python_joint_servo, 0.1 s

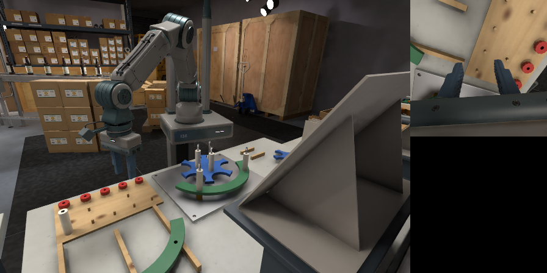R joints 23 44 -22 85 19 54 0, 527 -350 154, 0 1 -100, -77 -64 0, 44. Torso joints 561. Base. Camera 1098 -338 470, -86 36 -36, 38 93 2
arm.servo_j([0.400, 0.774, -0.379, 1.489, 0.332, 0.944, -0.001])
arm.gripper.move(0.044)
torso.move(0.561)
base.move(0.000, 0.000, 0.000)

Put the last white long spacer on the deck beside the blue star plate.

arm.servo_j([0.511, 0.895, -0.367, 1.275, 0.338, 1.028, -0.049])
